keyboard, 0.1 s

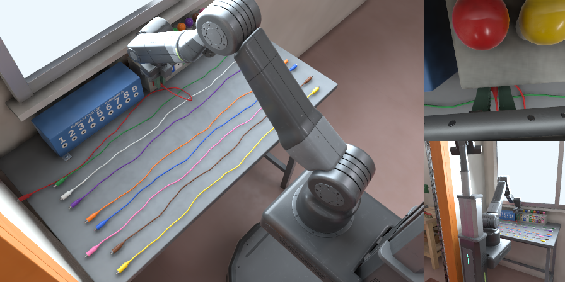R -168 999 871, -8 99 9, 70 0 71, 11. Base. Camera 1847, 0 84 54, 100 0 0

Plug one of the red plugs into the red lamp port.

> a3 w3 x11
